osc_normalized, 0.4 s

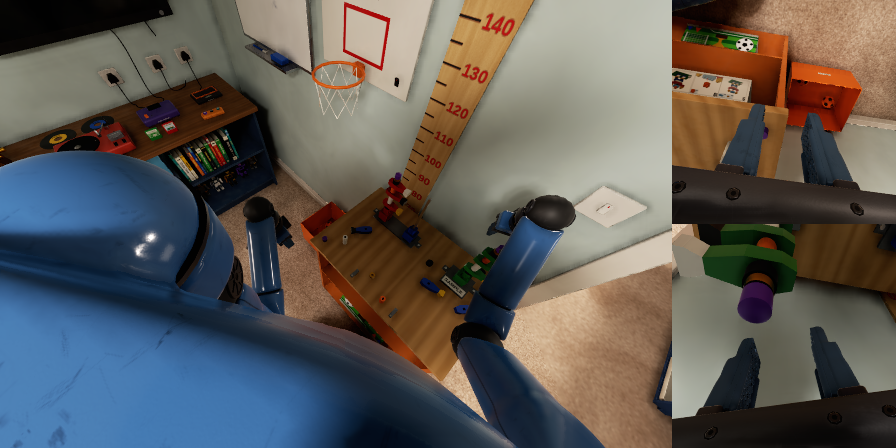R 620 -249 1001, 38 -8 -92, 0 100 -9, 48. L 344 369 873, 17 -7 -98, 37 93 0, 36. Base. Camera 91 32 1593, 47 25 -85, 47 -88 0

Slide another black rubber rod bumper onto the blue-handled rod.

[-0.072, -0.517, 0.013, 0.130, -0.062, 0.362, -0.03, 0.000, 0.000, 0.000, 0.000, 0.000, 0.000, 0.24, 0.000, 0.000, 0.000]
